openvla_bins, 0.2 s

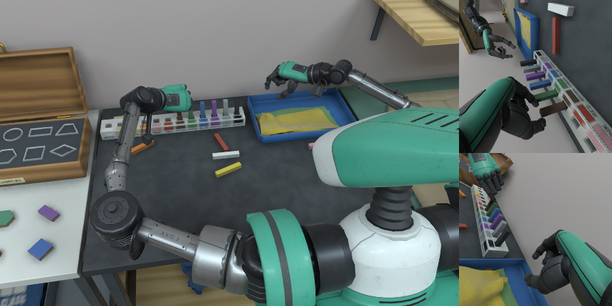R 140 -197 1157, -42 44 79, -77 -64 -5, 17, tips 15 24 124, 15 69 126, 6 43 74, -10 40 66, -21 39 59. L -155 -149 1117, -13 -13 98, -99 6 -12, 13, tips 15 -27 124, 15 -67 126, 6 -43 74, -10 -40 66, -22 -39 60. Base. Camera 1593, 1 -70 -72

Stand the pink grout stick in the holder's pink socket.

128 128 128 128 128 128 45 128 128 128 128 128 128 128 128 128 128 128 128 128 128 128 129 128 121 128 128 128 34 128 128 128 128 128 128 128 128 128 128 128 128 128 128 128 128 128 128
